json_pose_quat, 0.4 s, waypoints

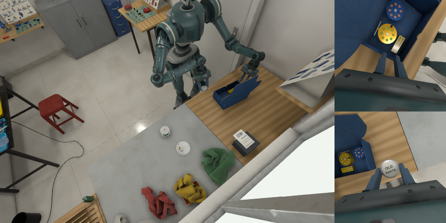R 414 -197 193, 35 -8 -93, -25 -97 -1, 47. L 546 104 129, -2 -28 -96, -100 -7 4, 22. Base. Camera 877 -792 1116, -45 25 -86, 63 77 -11
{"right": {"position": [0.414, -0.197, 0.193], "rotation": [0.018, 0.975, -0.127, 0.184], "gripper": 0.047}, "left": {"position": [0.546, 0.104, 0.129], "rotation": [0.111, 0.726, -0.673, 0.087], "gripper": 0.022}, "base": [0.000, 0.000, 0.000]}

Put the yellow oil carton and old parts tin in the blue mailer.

{"right": {"position": [0.457, -0.119, 0.151], "rotation": [0.011, 0.984, -0.128, 0.123], "gripper": 0.039}, "left": {"position": [0.572, 0.129, 0.143], "rotation": [0.143, 0.809, -0.559, 0.113], "gripper": 0.015}}
